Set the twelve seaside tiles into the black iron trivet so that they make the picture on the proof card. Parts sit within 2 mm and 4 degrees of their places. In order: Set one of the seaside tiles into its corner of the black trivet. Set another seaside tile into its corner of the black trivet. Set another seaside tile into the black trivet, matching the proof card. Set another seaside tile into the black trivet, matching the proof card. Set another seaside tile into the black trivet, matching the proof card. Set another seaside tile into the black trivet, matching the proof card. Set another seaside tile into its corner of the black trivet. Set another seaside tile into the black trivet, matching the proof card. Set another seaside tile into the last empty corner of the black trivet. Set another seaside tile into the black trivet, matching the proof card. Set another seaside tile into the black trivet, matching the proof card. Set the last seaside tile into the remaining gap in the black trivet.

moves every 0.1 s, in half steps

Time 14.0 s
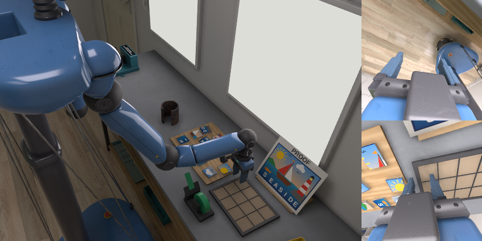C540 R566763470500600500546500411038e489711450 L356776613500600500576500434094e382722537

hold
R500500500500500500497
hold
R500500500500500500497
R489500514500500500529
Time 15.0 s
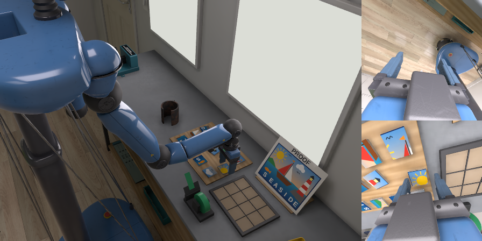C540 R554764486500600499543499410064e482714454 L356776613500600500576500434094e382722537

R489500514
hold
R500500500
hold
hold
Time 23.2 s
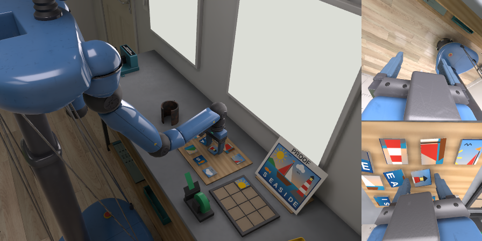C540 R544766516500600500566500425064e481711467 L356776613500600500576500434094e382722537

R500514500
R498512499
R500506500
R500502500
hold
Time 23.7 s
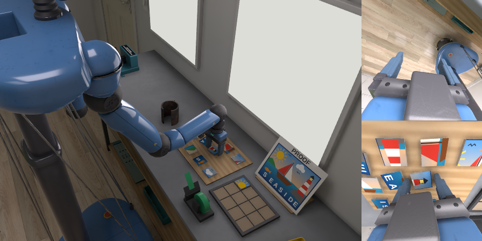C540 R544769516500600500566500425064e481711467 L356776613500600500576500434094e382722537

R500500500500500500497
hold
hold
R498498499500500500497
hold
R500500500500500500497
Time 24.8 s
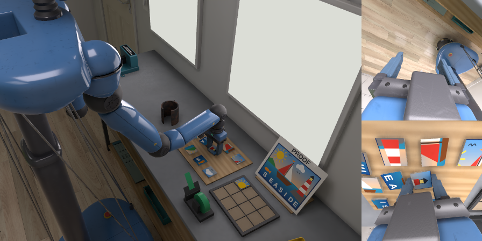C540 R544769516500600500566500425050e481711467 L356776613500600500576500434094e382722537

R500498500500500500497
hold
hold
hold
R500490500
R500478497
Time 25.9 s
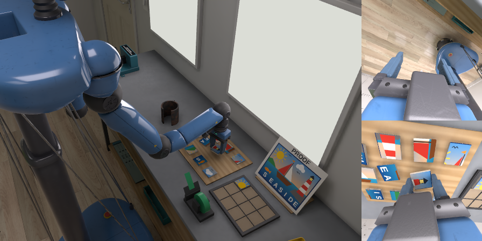C540 R547761509500600500574500433049e482711464 L356776613500600500576500434094e382722537

R541492421499464502500
R547496413500464500500
R549498407500462500500
R550498405500462500500
R550500405498462499500
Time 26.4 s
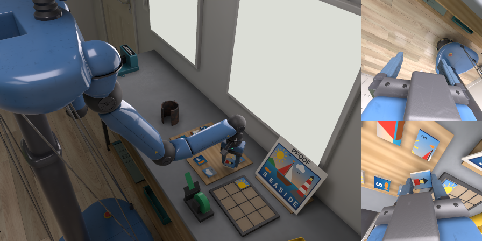C540 R560760485499600501593501463049e487711455 L356776613500600500576500434094e382722537

R550500405498462499500
R550498405500462500500
R549498407500462500500
R549500407498462499500
R550498405498462499500
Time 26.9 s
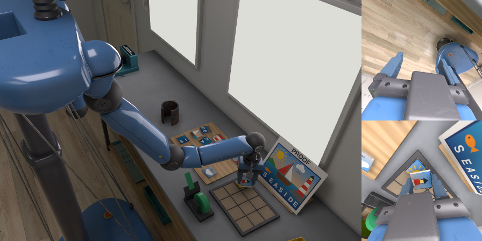C540 R574761459499600500600501498049e495707447 L356776613500600500576500434094e382722537

R549500407498462499500
R546502411500462500500
R542504419500462500500
R537508432500464497500
R527512448500468497500
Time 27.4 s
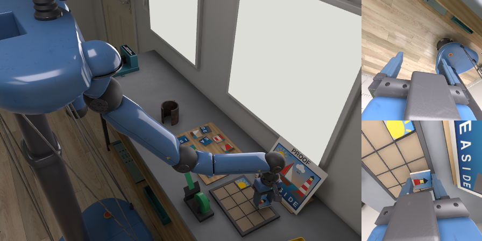C540 R586762436500600500594500533049e506699438 L356776613500600500576500434094e382722537

R518512463500476500500
R511510479500484500500
R506508489498490499500
R502504494
hold
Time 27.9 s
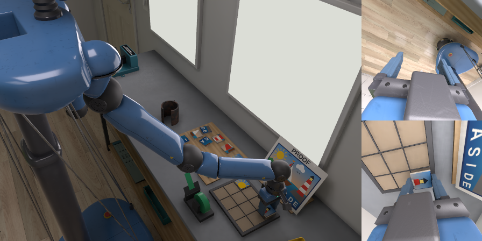C540 R589765430500600500588500547049e510696435 L356776613500600500576501434094e382722537

R500500500500500500500
hold
hold
hold
R500508500
R500516500500498500500
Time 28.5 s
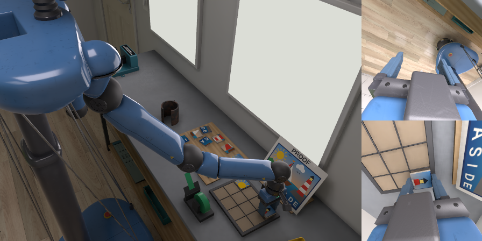C540 R589766430500600500588500547049e510696435 L356776613500600500576500434094e382722537

R500514500
R500510500500500500508
hold
hold
hold
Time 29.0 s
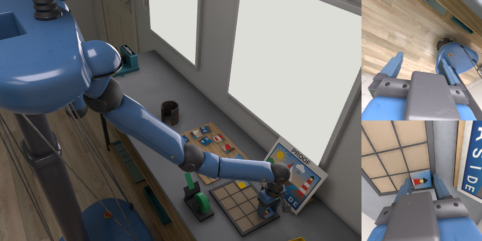C540 R589768430500600500588500547057e511695435 L356776613500600500576501434094e382722537

R499498502500500500507
R494492505
R487484510
R473480522
R463478535
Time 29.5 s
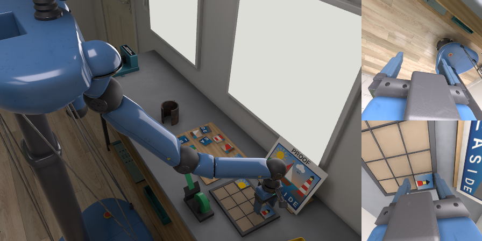C540 R585764434500600500588500547064e507699436 L356776613500600500576501434094e382722537

R451482551500498500500
R443486564
R441490576
R445494584
R453498590
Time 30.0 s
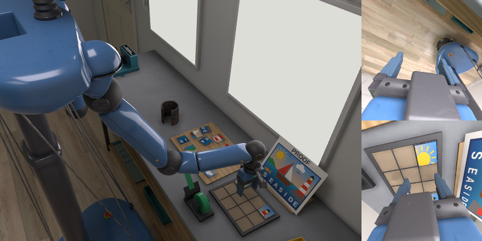C540 R570761454500600500588500548064e492710444 L356776613500600500576501434094e382722537

R462500592502498501500
R472500595
R480500598
R491500599
R501500600500498500500
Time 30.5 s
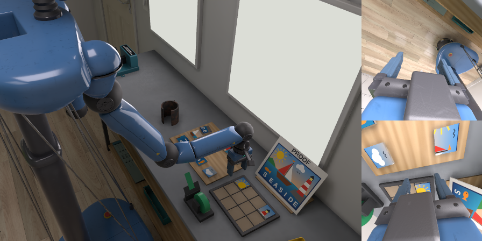C540 R565762480500600500587500549064e489710453 L356776613500600500576501434094e382722537

R512502593
R518506585
R520510569
R518512552
R513512535
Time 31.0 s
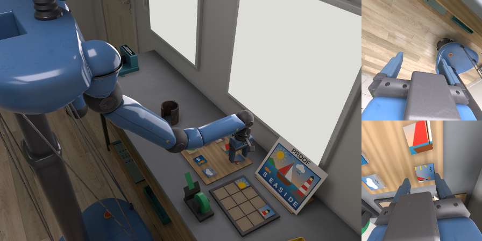C540 R569764500500600499587500549064e497702464 L356776613500600500576501434094e382722537

R510512520
R507508510
R504504505
R500502503500498500500
hold
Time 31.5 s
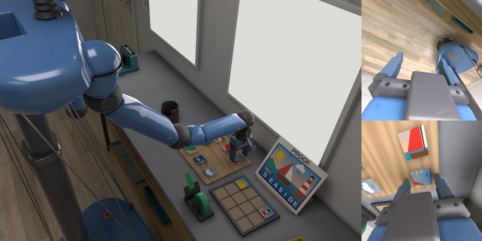C540 R571766502500600500587500550064e500699466 L356776613500600500576501434094e382722537

hold
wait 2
R500504500
R500510500
R500512500
R500510500
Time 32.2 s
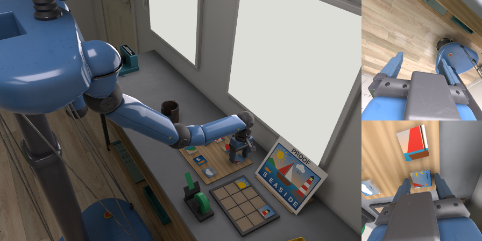C540 R571768502500600500587500550064e500699467 L356776613500600500576501434094e382722537

R500506500
hold
hold
R500500500500500500497
hold
hold
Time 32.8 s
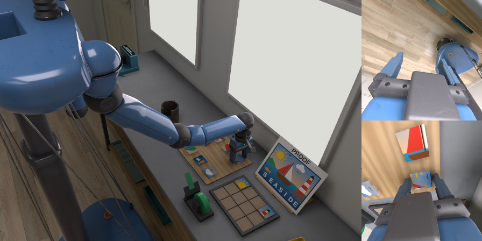C540 R571769502500600500587500550061e500699467 L356776613500600500576500434094e382722537

R500498500501500498497
hold
R498500499500500500497
hold
R500500500500500500497
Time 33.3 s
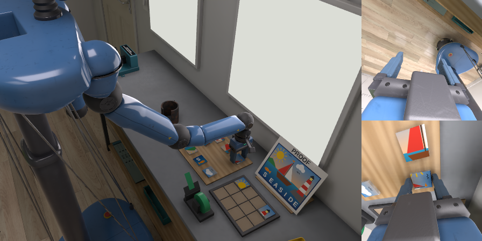C540 R571769502500600500587500550052e500699466 L356776613500600500576500434094e382722537

hold
R500500500500500500497
hold
R498500499500500500497
hold
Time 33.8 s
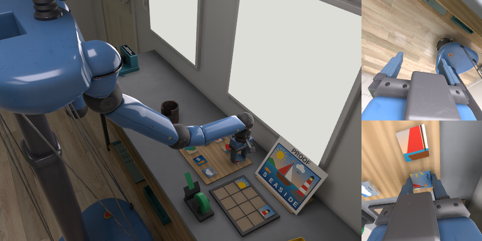C540 R571769502500600500587500550049e500699466 L356776613500600500576500434094e382722537

hold
R500498500
R500488500
R498478499500500500497
R496474492
R492472484
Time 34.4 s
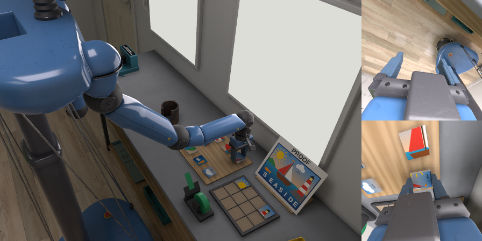C540 R570765501500600500587500550049e499701466 L356776613500600500576501434094e382722537

R486474466
R479482446
R476488423500502500500
R477492409
R491496397499502502500
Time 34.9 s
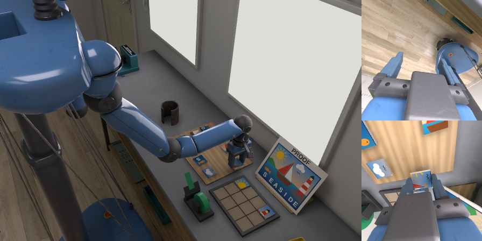C540 R565760485501600500587499549049e490709456 L356776613500600500576500434094e382722537

R509500393499502502500
R527504400500502500500
R539508414500502500500
R541510433
R537512448
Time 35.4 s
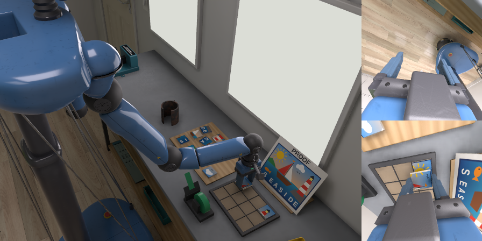C540 R572762460500600500588500548049e493709447 L356776613500600500576500434094e382722537

R527512465500502500500
R516512479
R509508489
R504504495498500499500
hold
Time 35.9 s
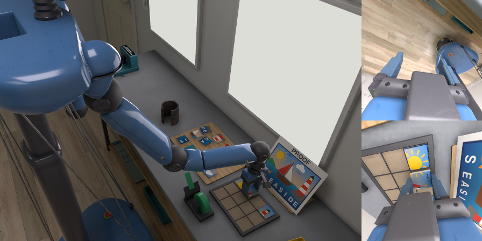C540 R576765454500600500588500547049e497706445 L356776613500600500576501434094e382722537

hold
hold
hold
hold
R500508500
R500516500
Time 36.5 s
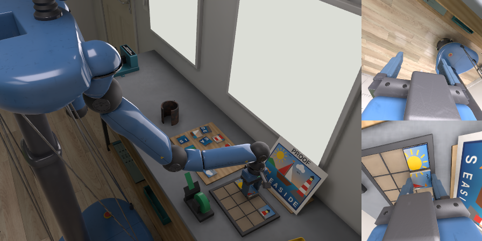C540 R576766454500600500588500547049e497706445 L356776613500600500576500434094e382722537

R500516500
R500510500500500500508
R500504500
hold
hold
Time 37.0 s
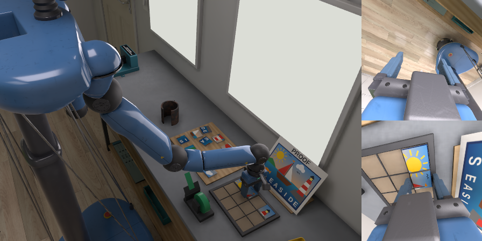C540 R576768454500600500588500547057e497706445 L356776613500600500576501434094e382722537

R499498502500500500507
R495492506
R487484513
R479478527500498500500
R471478541
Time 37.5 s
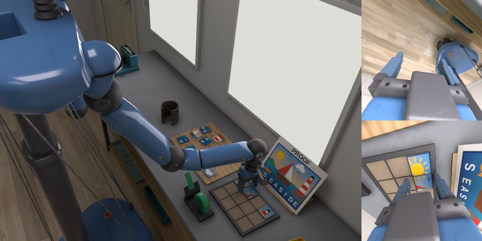C540 R573764459500600500588500548064e495708446 L356776613500600500576501434094e382722537

R463480558500498500500
R457486573
R457490585500496500500
R462494592
R470498595502496501500
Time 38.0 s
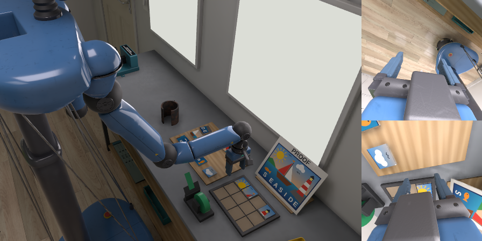C540 R562761481500600500587500550064e488711453 L356776613500600500576501434094e382722537

R476500597
R483500598500498500500
R490500598500496500500
R496502593
R501504587502498501500
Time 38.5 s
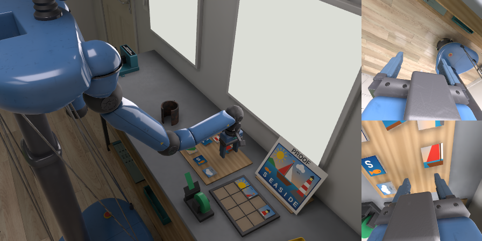C540 R559762507500600499585500553064e490707465 L356776613500600500576501434094e382722537

R505510572502498501500
R506512555501496498500
R505512536
R504512524
R503508512
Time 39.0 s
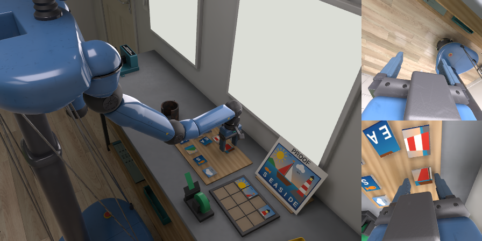C540 R560766519500600500584500554064e495700473 L356776613500600500576501434094e382722537

R504504505
hold
hold
hold
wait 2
R498504499
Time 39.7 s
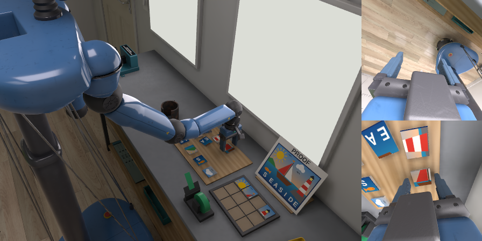C540 R561766519500600500584500554064e495700474 L356776613500600500576500434094e382722537

R497510500
R499512502
R502512501500500500497
hold
hold
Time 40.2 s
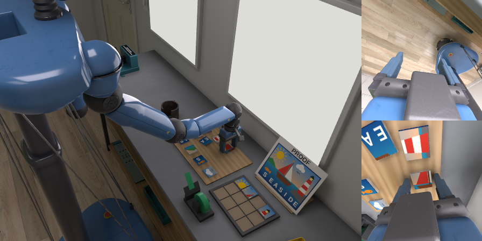C540 R561769519500600500584500554061e496699474 L356776613500600500576501434094e382722537

R500500500500500500497
R498500499500500500497
hold
R500498500500500500497
hold
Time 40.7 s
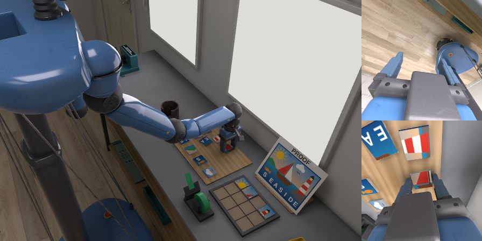C540 R561769519500600500584500554055e496699474 L356776613500600500576500434094e382722537

R500500500500500500497
hold
R500500500500500500497
hold
R500498500500500500497
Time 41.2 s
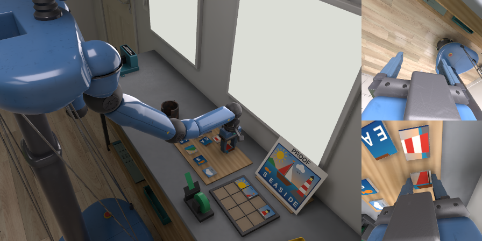C540 R561769519500600500584500554050e496699474 L356776613500600500576500434094e382722537

hold
hold
R498490499
R500478497500500500497
R500472493500506500500
R501472483500514500500
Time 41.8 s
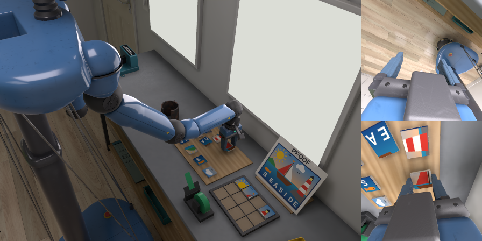C540 R561765519500600500585500553049e495700473 L356776613500600500576500434094e382722537

R501478466500526500500
R503482447500538500500
R503488427500548500500
R506492411500556500500
R506496401502560501500
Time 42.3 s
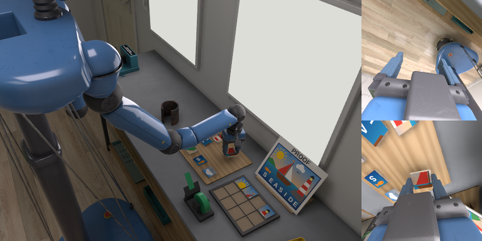C540 R562760502500600500599500517049e491706464 L356776613500600500576500434094e382722537

R505498398500560500500
R504500397499560502500
R507500396499560502500
R507500396500558500500
R505500398500558500500
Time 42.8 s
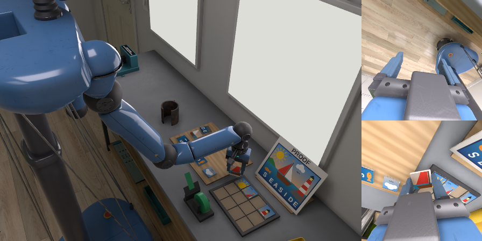C540 R563760474500600501592500461049e487712451 L356776613500600500576500434094e382722537

R504504402499560502500
R504506410497560500500
R503510427498554499500
R504514442500548500500
R503514460500536500500
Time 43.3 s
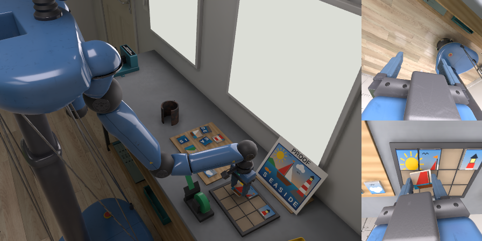C540 R564763452500600500559500419049e485713443 L356776613500600500576500434094e382722537

R501512476500526500500
R500508487500516500500
R499504494498508499500
hold
hold
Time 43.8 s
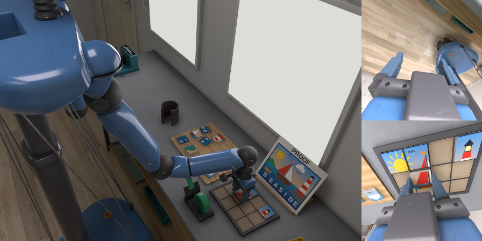C540 R564765448501600500547500412049e485714442 L356776613500600500576501434094e382722537

hold
hold
hold
R501508498
R500514497
R498514499
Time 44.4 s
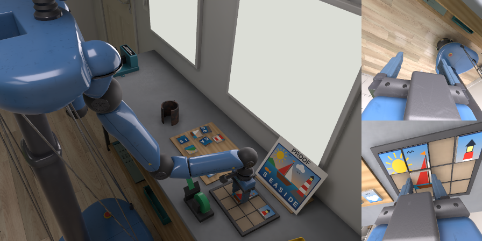C540 R564767448500600500547500412049e485714442 L356776613500600500576500434094e382722537

R500510500500500500508
R500506500
hold
hold
R499498502500500500507
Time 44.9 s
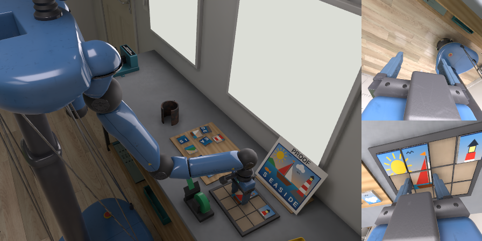C540 R564768448500600500547500412063e485714442 L356776613500600500576501434094e382722537

R500490507
R498484516
R496480532
R492478550
R489480570
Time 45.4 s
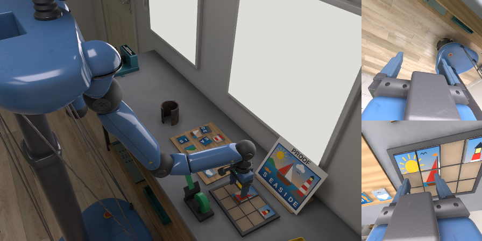C540 R563763457500600500547500412064e484714444 L356776613500600500576501434094e382722537

R487484583502498501500
R485490592
R484494596
R486498597
R486498597500498500500
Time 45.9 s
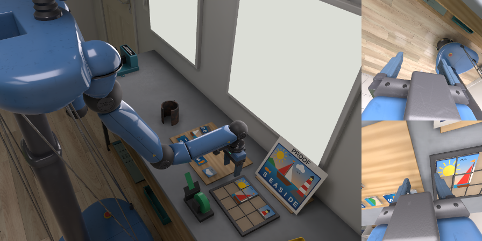C540 R559761483500600500548500412064e485712453 L356776613500600500576501434094e382722537

R484498599
R484500599
R486500597
R484498596
R484498596500498500500
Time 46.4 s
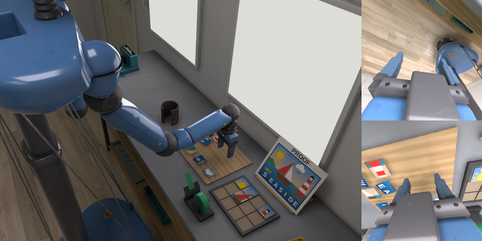C540 R555761510500600499549500413064e488708465 L356776613500600500576501434094e382722537

R486500597
R485502592503498500500
R487506583
R490510568
R491512554
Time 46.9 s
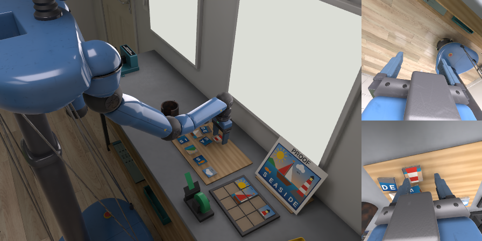C540 R551763532500600500550500413064e491700478 L356776613500600500576501434094e382722537

R493512538500498500500
R496512525
R499508512
R499504504
hold
